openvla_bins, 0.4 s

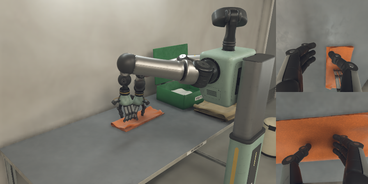R 3 161 1879, -3 94 33, -68 22 -70, 60, tips 0 -40 145, 23 38 147, 0 38 147, -23 39 147. L -79 150 1627, -1 94 33, -67 -25 70, 35, tips 0 27 144, 23 -25 147, 0 -26 147, -23 -25 147. Base. Camera 814, 2 -94 -34

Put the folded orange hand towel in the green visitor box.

127 131 129 128 128 128 121 128 128 128 128 128 128 128 128 128 128 128 128 128 128 128 128 128 128 71 128 128 128 128 128 128 128 128 128 128 128 128 128 128 128
